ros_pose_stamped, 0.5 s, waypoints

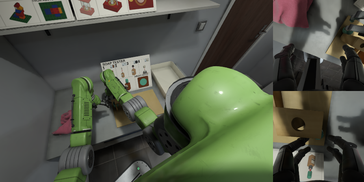R 593 -257 889, 0 0 -100, 29 96 0, 48, tips 18 -32 147, 18 32 147, -18 32 147, -18 -32 147. L 522 -93 987, 0 0 -100, 0 -100 0, 126, tips 18 74 147, 18 -74 147, -18 -74 147, -18 74 147. Base. Camera 91 -52 1644, 46 -41 -79, -66 -75 0
right_pose: {position: {x: 0.5934, y: -0.2567, z: 0.8891}, orientation: {x: -0.147, y: -0.989, z: 0.001, w: 0.002}}
right_gripper: {position: 0.0482}
right_thumb: {thumb_x: 0.0184, thumb_y: -0.0321, thumb_z: 0.1466}
right_index: {index_x: 0.0184, index_y: 0.0320, index_z: 0.1465}
right_middle: {middle_x: -0.0184, middle_y: 0.0317, middle_z: 0.1466}
right_ring: {ring_x: -0.0184, ring_y: -0.0317, ring_z: 0.1467}
left_pose: {position: {x: 0.5218, y: -0.0935, z: 0.9869}, orientation: {x: -1.000, y: 0.000, z: 0.001, w: 0.001}}
left_gripper: {position: 0.1261}
left_thumb: {thumb_x: 0.0184, thumb_y: 0.0740, thumb_z: 0.1466}
left_index: {index_x: 0.0184, index_y: -0.0741, index_z: 0.1465}
left_middle: {middle_x: -0.0184, middle_y: -0.0741, middle_z: 0.1465}
left_ring: {ring_x: -0.0184, ring_y: 0.0741, ring_z: 0.1465}
base: {forward: 0.0000, left: 0.0000, turn_left: 0.000}

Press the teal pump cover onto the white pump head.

right_pose: {position: {x: 0.5948, y: -0.2578, z: 0.8678}, orientation: {x: -0.148, y: -0.989, z: 0.001, w: 0.001}}
right_gripper: {position: 0.0478}
right_thumb: {thumb_x: 0.0184, thumb_y: -0.0322, thumb_z: 0.1466}
right_index: {index_x: 0.0184, index_y: 0.0323, index_z: 0.1464}
right_middle: {middle_x: -0.0184, middle_y: 0.0318, middle_z: 0.1466}
left_pose: {position: {x: 0.5223, y: -0.0937, z: 0.9866}, orientation: {x: -1.000, y: 0.000, z: 0.000, w: 0.001}}
base: {forward: -0.0002, left: 0.0002, turn_left: 0.000}
